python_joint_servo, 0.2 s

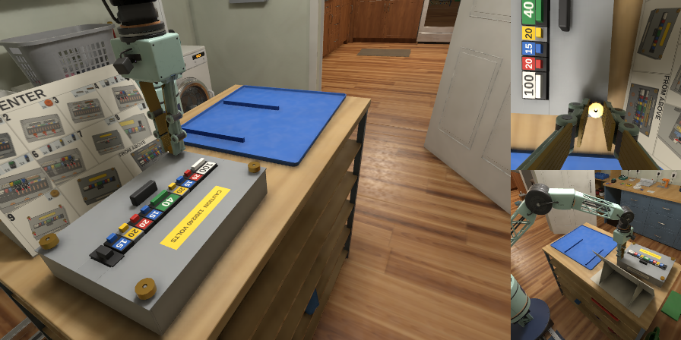R joints 38 47 66 0 67 -127, 779 -596 985, 0 -1 -100, -100 3 0, 24. Torso joints 26. Base. Camera 1303 -1033 1312, -46 70 -55, 86 50 -9
arm.servo_j([0.671, 0.818, 1.152, -0.005, 1.167, -2.214])
arm.gripper.move(0.024)
torso.move(0.026)
base.move(0.000, 0.000, 0.000)

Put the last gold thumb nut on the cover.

arm.servo_j([0.672, 0.820, 1.152, -0.006, 1.167, -1.837])
arm.gripper.move(0.000)
